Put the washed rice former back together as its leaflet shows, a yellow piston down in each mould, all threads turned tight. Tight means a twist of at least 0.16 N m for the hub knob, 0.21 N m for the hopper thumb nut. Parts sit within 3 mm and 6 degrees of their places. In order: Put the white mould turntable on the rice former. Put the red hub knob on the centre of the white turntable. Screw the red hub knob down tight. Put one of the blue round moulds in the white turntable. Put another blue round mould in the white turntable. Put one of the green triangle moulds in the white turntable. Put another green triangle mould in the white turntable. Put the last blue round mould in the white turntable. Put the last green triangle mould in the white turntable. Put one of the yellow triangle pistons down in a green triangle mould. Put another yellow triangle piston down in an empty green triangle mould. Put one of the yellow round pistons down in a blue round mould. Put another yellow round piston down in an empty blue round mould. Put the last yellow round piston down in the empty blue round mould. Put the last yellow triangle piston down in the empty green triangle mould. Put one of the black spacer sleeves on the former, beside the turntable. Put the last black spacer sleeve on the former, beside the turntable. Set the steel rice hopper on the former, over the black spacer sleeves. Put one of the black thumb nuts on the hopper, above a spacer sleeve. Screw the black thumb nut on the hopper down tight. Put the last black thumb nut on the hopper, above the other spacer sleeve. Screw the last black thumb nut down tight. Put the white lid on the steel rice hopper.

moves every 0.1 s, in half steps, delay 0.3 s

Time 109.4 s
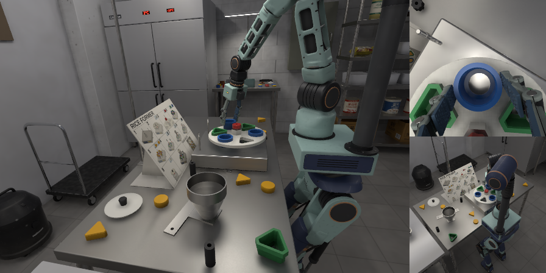C523 R526584509486596523586500551071e572457438

hold
hold
hold
R500506500
R500512500
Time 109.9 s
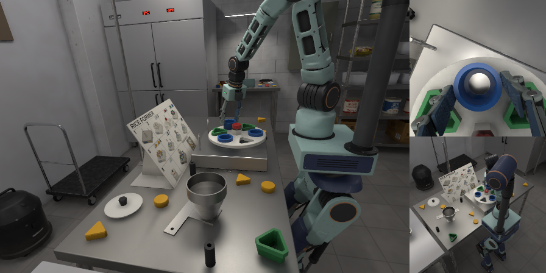C523 R526584509488596525590500543071e569458436

R500518500
R500522500
R500520500
R500514500
hold
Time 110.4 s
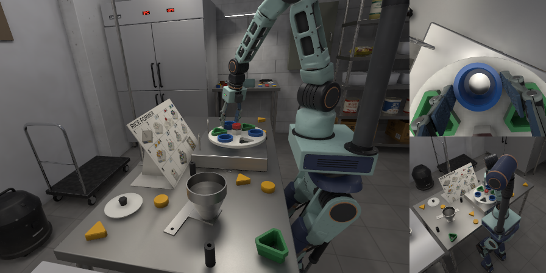C523 R526587509489596525590500543071e566459437

R500502500
hold
hold
R500502500500500500510
hold
hold
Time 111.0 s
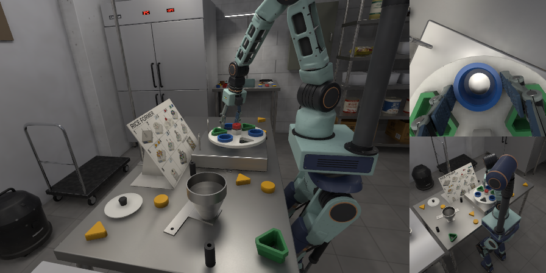C523 R526589509488596525590500543071e565460438

hold
hold
hold
R500486500
R500470500
R498450499
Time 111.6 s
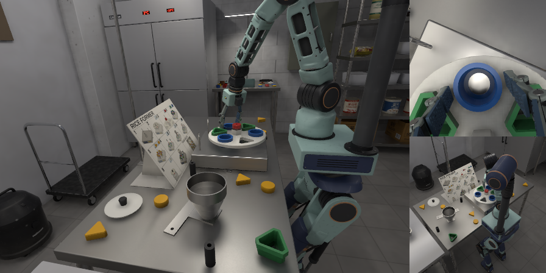C523 R526589509488596525590500543081e565460438

R495438494498498499500
R484444474498492499500e545488480
R474460453497484498500e538492477
R460476428495476497500
R457492422495474497500
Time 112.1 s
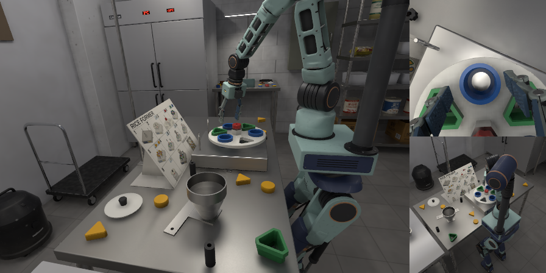C523 R525578508488596524590500544081e575457434

R470500445497482498500e519494508
Re525492534
Re528492544
R498498496499498502500e526494543
R483500461498488499500e522494532
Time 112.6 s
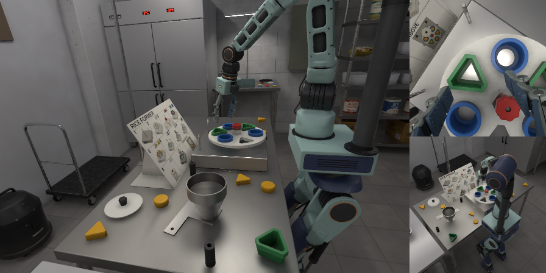C523 R516574492487597519580499559081e582455433

R467504421495476497500e509498511
R462506401495470497500
R466506401496472495500
R481504436495482497500e494502491
R493502475e502500508
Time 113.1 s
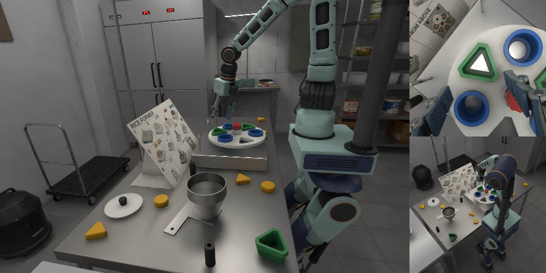C523 R512574482486598515573500569081e586454439

Re506498516
R497500486498494499503
R487506442499484497500
R480508406498474496500e490502486
R482508393496470495500e490502490
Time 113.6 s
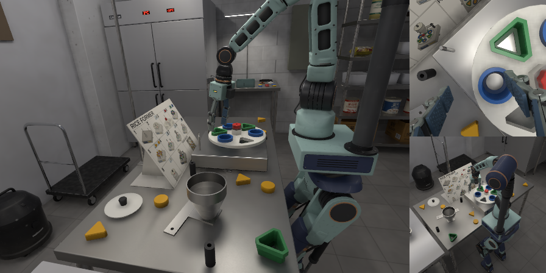C523 R508575470486598512564500576081e585455439

R485508395496472495500e488502489
R490510391496472495500e486504488
R496510393496472495500e485504490
R500508391495470494500e484504489
R504508393495470494503e483504486
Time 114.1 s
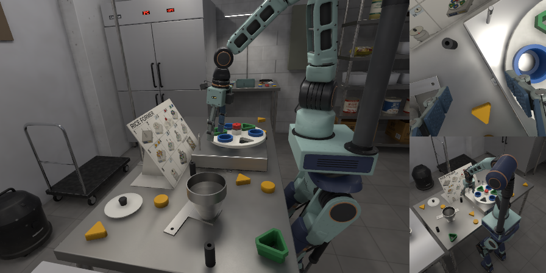C523 R503577444488599507544499590084e582455434

R509508392496472495500e483506483
R514508393496472495500
R517508395497472493500
R521510396497472493500
R526510396499472494500
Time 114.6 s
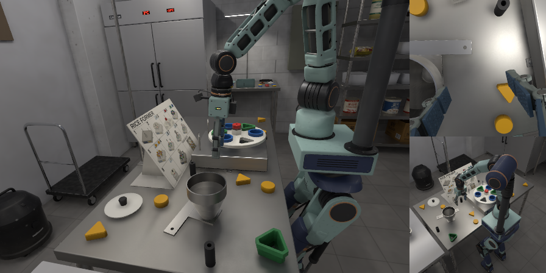C523 R505580415493600502518499598087e577457430

R530508397499472494500
R534508399499472494500
R538512403499472494500
R542522405499472494500
R544534412499474494500
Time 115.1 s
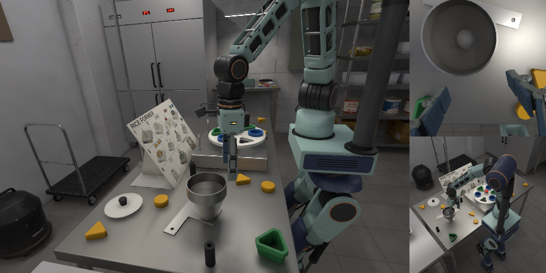C523 R511582386499600501492499600087e573460420

R544548419499476494500
R545556424499476494500
R546558427501478496500
R542550439501480496500
R530536457499486497500
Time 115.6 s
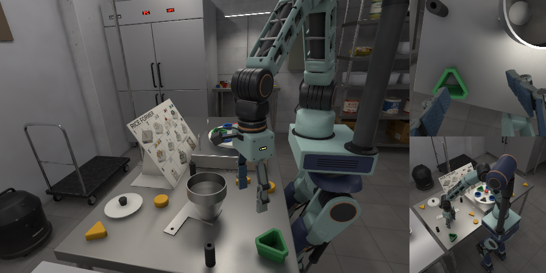C523 R523591362504600502467499594087e568466406

R517520475498492499500
R507508490
R501502498
hold
hold
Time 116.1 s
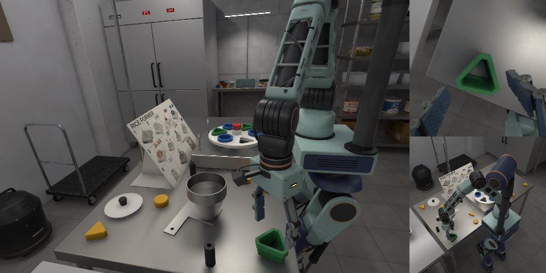C523 R532602349506600504454500589087e566471398

R502510501
R502522504500498500500e499510487
R502536504
R503544502500498500500
R502536501
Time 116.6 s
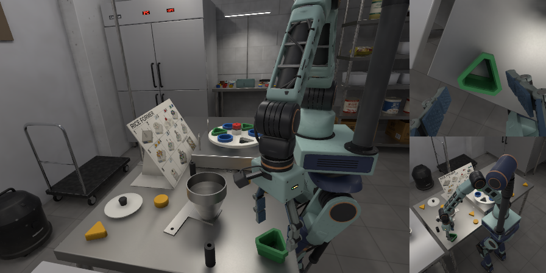C523 R532603349506600503454500589087e566472397

R500524500
R500510500
hold
hold
R500500500500500500460
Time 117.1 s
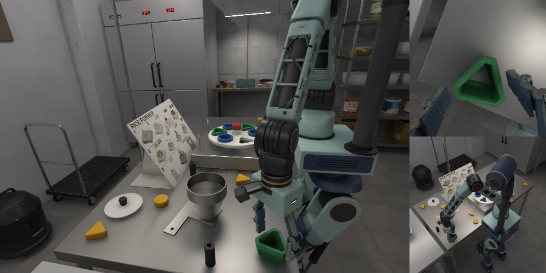C523 R532612350506600503453500588087e563476393

R500500500500500500460
R500500500500500500460
R500500500500500500460
R500500500500500500490
R500500500500500500490
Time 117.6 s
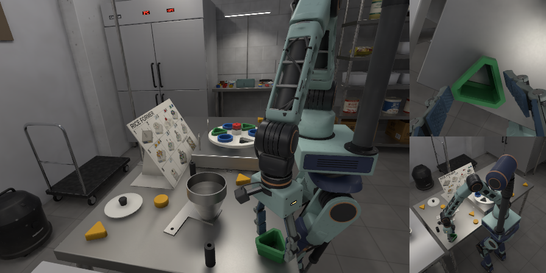C523 R532612350506600503453500588070e563476393

R500500500500500500490
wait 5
Re487500508
Re481500514
R498496499
R500484500
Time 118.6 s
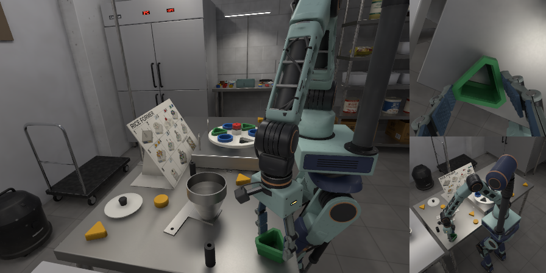C523 R532612350506600503453500588070e562476394

R499470509500502500500
R493458527500508500500
R487456547500514500500
R483460573501522498500
R481468591501526498500
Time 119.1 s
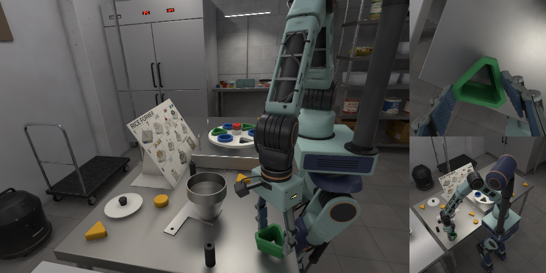C523 R531606352506600503455500589070e563472399

R482472597501528498500
R485472599501528498500
R486472600502528501500
R489472600502528501500
R494472600503528499500
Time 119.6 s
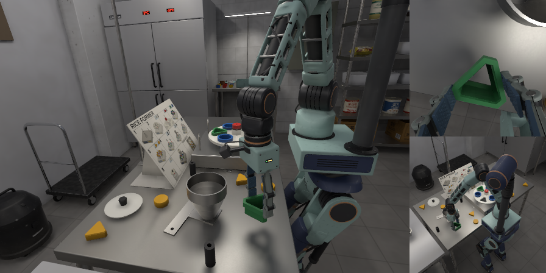C523 R527597376507600501478501598070e568463415

R495472601503530499500
R498472601503530499500
R500472602501530498500
R504474600501528498500
R509476599503530499500
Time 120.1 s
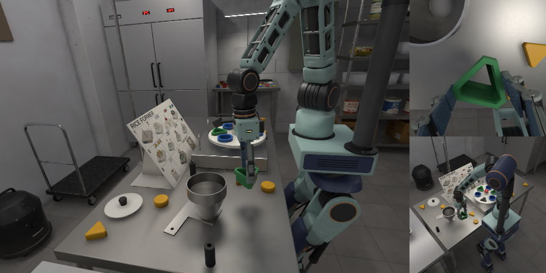C523 R525589404507600499506500600070e577457430

R511478600503530499500
R514478602503530499500
R515478601503530499500
R519482599503532499500
R521486602503534499500
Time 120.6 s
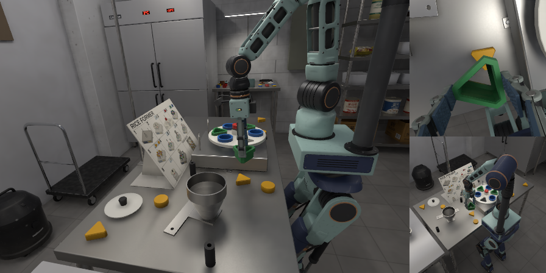C523 R528582432507600497534501594070e589454441

R524490599501534498500
R524496595501532498500
R523500582503528499500
R518500559503520499500
R509500533503512499500
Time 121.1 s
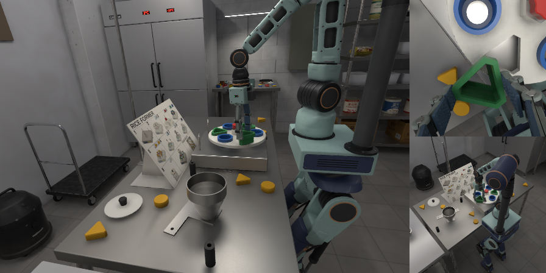C523 R534579458506600494561501579070e596454446

R501502516
hold
hold
hold
R497504498
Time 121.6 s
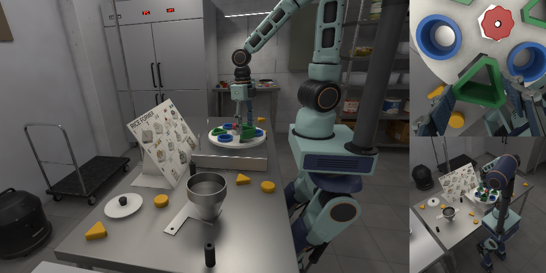C523 R537579467505600495569500572070e597454446

R495508497500502500500
R496512495
R498514496
R498516499502500501500
R500518500
